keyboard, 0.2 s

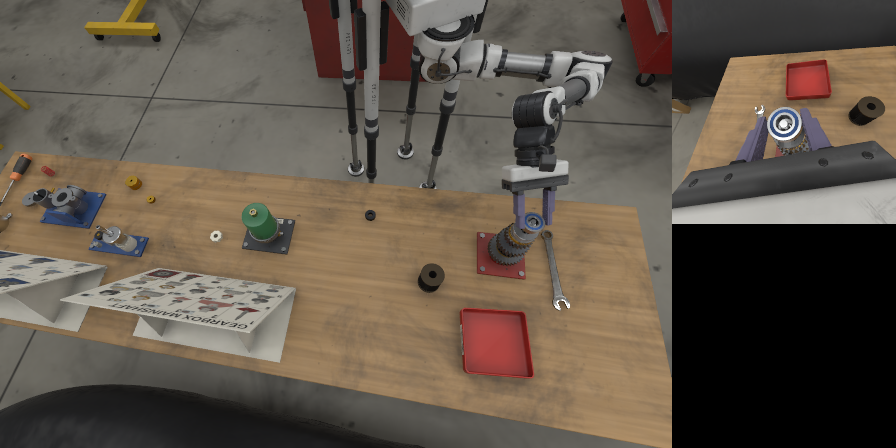R 349 695 310, 8 65 -76, -100 1 -10, 45. Base. Camera 1715, -9 90 42, 99 10 0

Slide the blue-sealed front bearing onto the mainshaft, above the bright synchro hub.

> f12 w1 x10
